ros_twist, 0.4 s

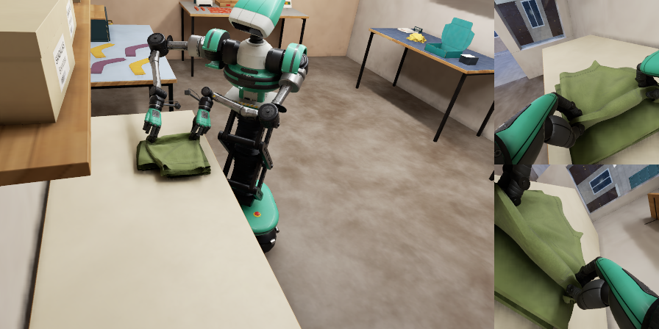R 482 -323 881, 33 -21 -92, 78 61 14, 0, tips 26 46 122, 21 62 126, 5 48 121, -10 43 56, -22 42 51. L 362 -170 877, 27 -32 -91, -80 -60 -2, 2, tips 18 -41 123, 26 -58 126, 6 -58 125, -10 -43 56, -22 -41 51. Base. Camera 1709 512 1748, -80 -23 -56, -34 94 9

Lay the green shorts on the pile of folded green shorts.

right_twist: {linear: {x: -0.025, y: 0.013, z: 0.003}, angular: {x: 0.00, y: 0.00, z: 0.00}}
right_gripper: {position: 0.000}
right_thumb: {thumb_x: 0.000, thumb_y: 0.000, thumb_z: 0.000}
right_index: {index_x: 0.000, index_y: 0.000, index_z: 0.000}
right_middle: {middle_x: 0.000, middle_y: 0.000, middle_z: 0.000}
right_ring: {ring_x: 0.000, ring_y: 0.000, ring_z: 0.000}
right_little: {little_x: 0.000, little_y: 0.000, little_z: 0.000}
left_twist: {linear: {x: -0.027, y: 0.010, z: 0.005}, angular: {x: 0.00, y: 0.00, z: 0.00}}
left_gripper: {position: 0.000}
left_thumb: {thumb_x: 0.000, thumb_y: 0.000, thumb_z: 0.000}
left_index: {index_x: 0.000, index_y: 0.000, index_z: 0.000}
left_middle: {middle_x: 0.000, middle_y: 0.000, middle_z: 0.000}
left_ring: {ring_x: 0.000, ring_y: 0.000, ring_z: 0.000}
left_little: {little_x: 0.000, little_y: 0.000, little_z: 0.000}
cmd_vel: {linear: {x: 0.000, y: 0.000}, angular: {z: 0.000}}
